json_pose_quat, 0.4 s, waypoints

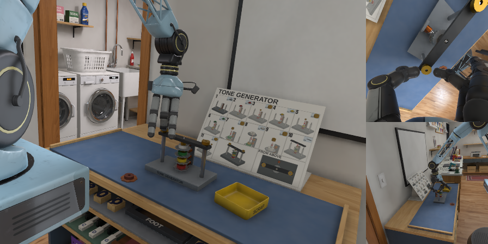R 623 48 149, -11 -7 -99, -86 -49 13, 29, tips 0 -28 158, 30 108 170, 0 24 161, -30 107 170. Camera -99 -438 411, 84 48 -26, 52 -85 9
{"arm": {"position": [0.623, 0.048, 0.149], "rotation": [0.057, 0.864, -0.500, -0.030], "gripper": 0.029, "thumb": [0.000, -0.028, 0.158], "index": [0.030, 0.108, 0.170], "middle": [0.000, 0.024, 0.161], "ring": [-0.030, 0.107, 0.170]}}

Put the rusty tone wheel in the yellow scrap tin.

{"arm": {"position": [0.617, 0.049, 0.164], "rotation": [0.056, 0.860, -0.507, -0.031], "gripper": 0.034, "thumb": [0.000, -0.030, 0.158], "index": [0.030, 0.124, 0.158], "middle": [0.000, 0.028, 0.161], "ring": [-0.030, 0.123, 0.158]}}
